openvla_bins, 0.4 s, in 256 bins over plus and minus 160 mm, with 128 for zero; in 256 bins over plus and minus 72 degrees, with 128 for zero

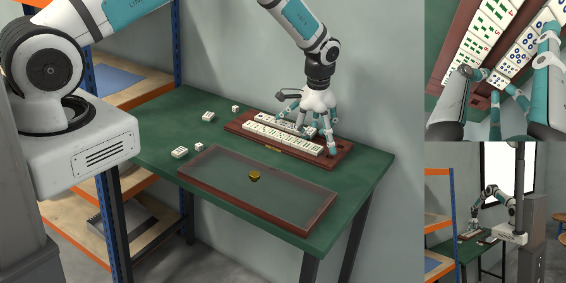R 287 -30 1159, 6 79 60, 82 -38 42, 38, tips 0 -28 146, 107 -35 135, 16 23 146, -15 20 146, -106 -34 135. Base. Camera 612, 1 -85 -52

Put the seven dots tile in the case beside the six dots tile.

128 131 133 121 125 133 61 128 127 128 126 129 130 129 129 128 128 128 128 130 129 130 128 128 128
